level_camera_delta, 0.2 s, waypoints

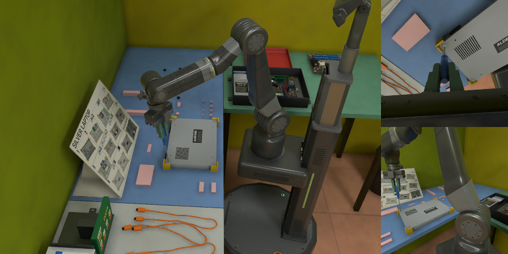R -103 980 1115, 12 99 -7, 60 -2 80, 13. Base. Camera 1151, 0 65 76, 100 0 0

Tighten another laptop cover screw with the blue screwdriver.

R500500500505545497491 B500500500
